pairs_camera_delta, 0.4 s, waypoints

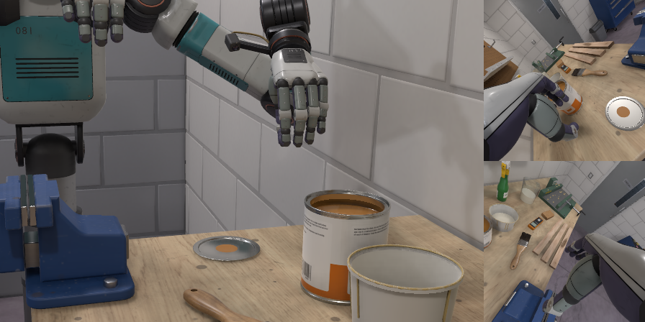R -158 -151 811, -2 97 25, 30 24 -92, 93, tips 15 -10 122, 21 103 119, 4 105 123, -13 105 119, -28 101 98. L 66 -35 1019, 0 100 5, -11 -5 99, 43, tips 15 -16 122, 21 -74 123, 4 -74 123, -12 -74 120, -28 -81 107. Camera 379, 2 -97 -24

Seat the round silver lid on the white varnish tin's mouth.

R: position x=+0 y=+0 z=+0 | L: position x=-49 y=+65 z=-41 rotation rx=+2.8 ry=+5.4 rz=+1.8 grip=-18 thumb thumb_x=+0 thumb_y=-12 thumb_z=-2 index index_x=+0 index_y=+10 index_z=-1 middle middle_x=+0 middle_y=+7 middle_z=-1 ring ring_x=+0 ring_y=+3 ring_z=+0 little little_x=+1 little_y=+9 little_z=+1
